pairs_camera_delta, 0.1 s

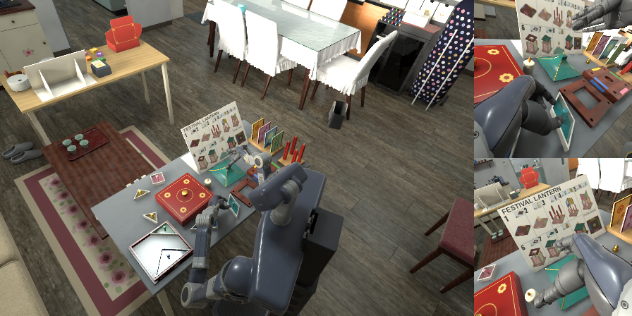R -51 6 1518, -80 42 43, -1 -72 69, 96, tips 15 -12 123, 21 106 124, 4 106 125, -13 107 122, -28 104 102. L -52 236 1477, 66 19 73, 47 65 -59, 12, tips 15 -27 124, 15 -66 126, 6 -43 74, -10 -40 66, -22 -39 60. Base. Camera 1315, 5 -69 -73

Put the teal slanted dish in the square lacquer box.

R: position x=+0 y=+0 z=+0 thumb thumb_x=+0 thumb_y=+0 thumb_z=+0 | L: position x=+22 y=-11 z=+24 rotation rx=+0.4 ry=-0.3 rz=+0.3 thumb thumb_x=+0 thumb_y=+0 thumb_z=+0 index index_x=+0 index_y=+0 index_z=+0 middle middle_x=+0 middle_y=+0 middle_z=+0 ring ring_x=+0 ring_y=+0 ring_z=-1 little little_x=+0 little_y=+0 little_z=+0 | base forward=+0 left=+0 turn_left=+0.0
